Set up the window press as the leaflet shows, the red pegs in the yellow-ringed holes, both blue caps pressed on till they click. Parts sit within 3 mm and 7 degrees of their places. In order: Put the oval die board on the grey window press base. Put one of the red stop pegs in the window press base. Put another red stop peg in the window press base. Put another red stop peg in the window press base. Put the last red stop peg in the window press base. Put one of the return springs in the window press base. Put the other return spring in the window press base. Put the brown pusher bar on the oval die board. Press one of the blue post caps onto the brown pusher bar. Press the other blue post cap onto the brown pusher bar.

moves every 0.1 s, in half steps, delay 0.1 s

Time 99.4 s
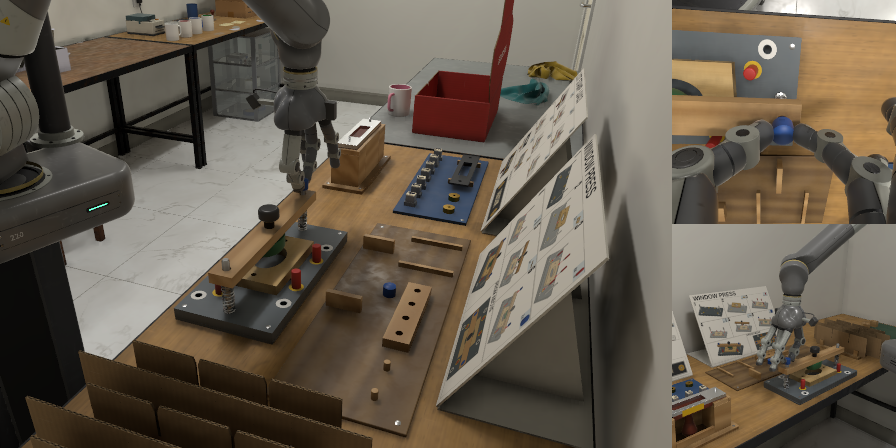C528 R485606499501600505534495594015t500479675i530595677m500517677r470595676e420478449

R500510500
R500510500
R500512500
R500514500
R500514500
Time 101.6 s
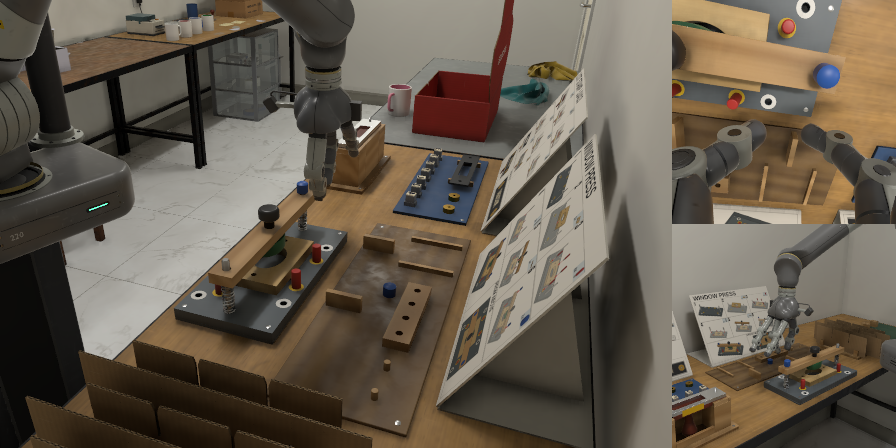C528 R497603484501600505520495598031t500471676i530621661m500526678r470622659e423480442

R559540425498480498500i500503497
R557538428500480498500
R557540428500480498500i500503497
R557542428500480498500i500503497
R552542433500482498500i500503497
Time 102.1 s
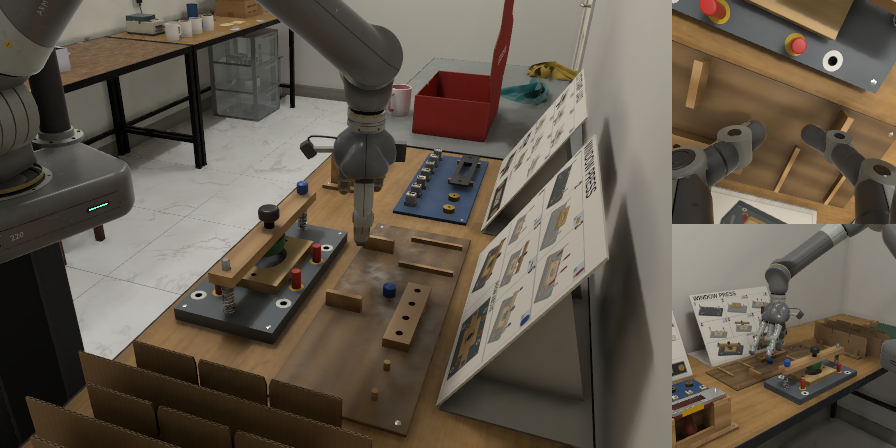C528 R513614464499600505500495600031t500471676i530618662m500526678r470624657e436491432

R545540440500486498500i500503497
R532536458498490498500
R518532477498494498500i500505496
R507518493
R502504498500500498500i500505496
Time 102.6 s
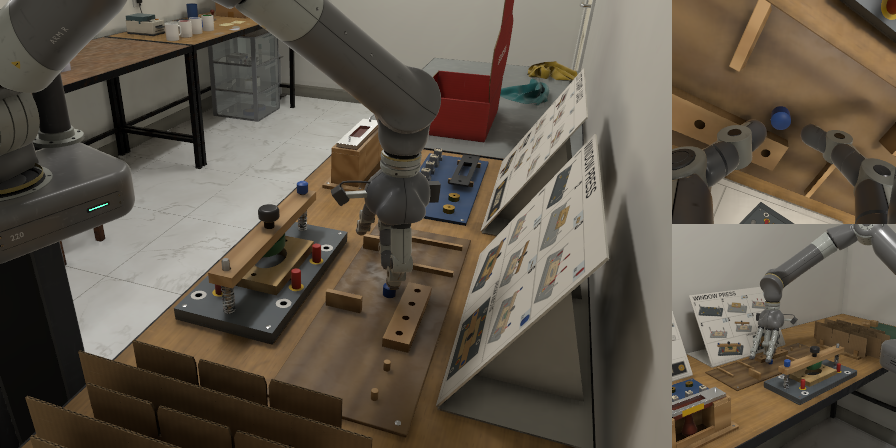C528 R524626450499600504487496599031t500471676i530617663m500526678r470624657e445502425

Ri500505496
Ri500504496
R498502500
R498510500i500504496
R496520503i500504496
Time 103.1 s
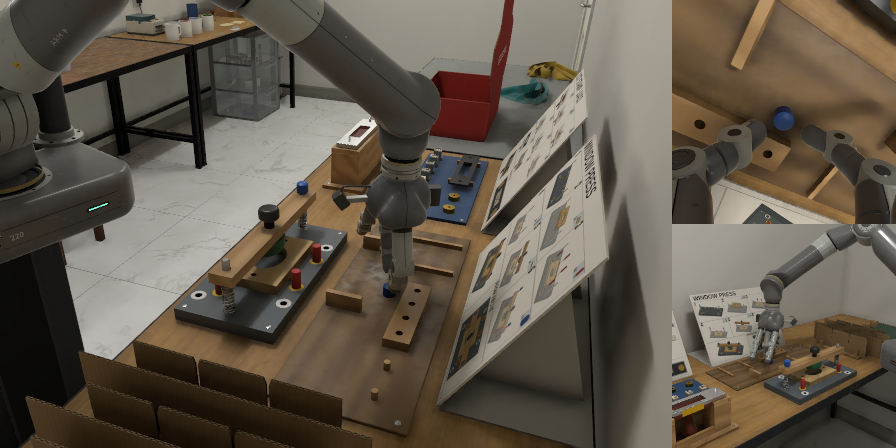C528 R524626450500600504487496599031t500471676i530621661m500526678r470624657e445502425

R496524503t500504499i500503497m500495499r500499501
R498522500t500503500i500504496m500498500r500501500
R500514500t500510500m500491500
R500508500t500505499i500504497m500493498r500498502
R500504500t500501500i500505496m500499500r500499500
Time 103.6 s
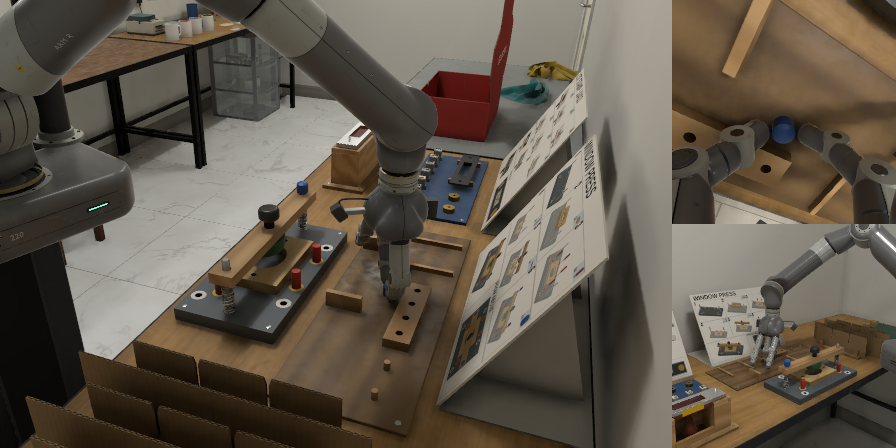C528 R524631450499600504487496599024t500475675i530620661m500522678r470625656e447504425

Rt500502499m500496499
Rt500510497i500499501m500485495r500498501
Rt500517494i500494505m500475490r500496503
R500496500t500518493i500491508m500474489r500495504
R498482500t500518493i500491507r500495504
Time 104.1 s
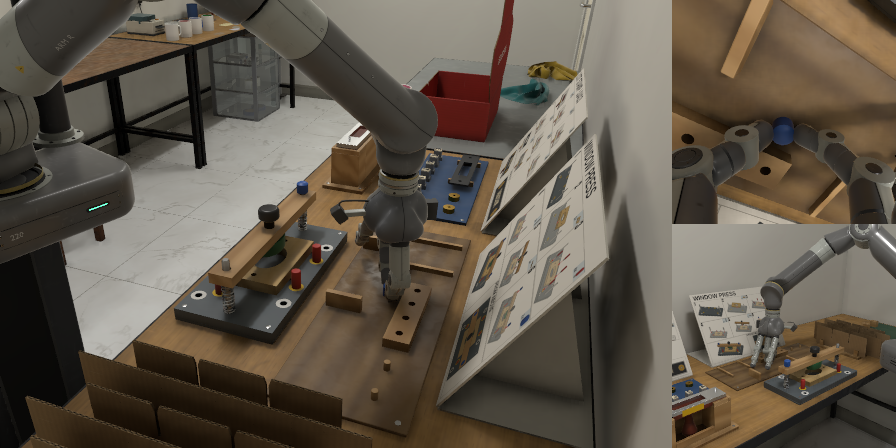C528 R524632450500600504487496599016t500479675i530621660m500518677r470616664e447504425

R496462499i500492506r500496502
R481440495500504500500i500494504r500497502
R464426490500508500500m500474488
R442426481500512500500r500494504
R427436478500516502500i500502499r500496503
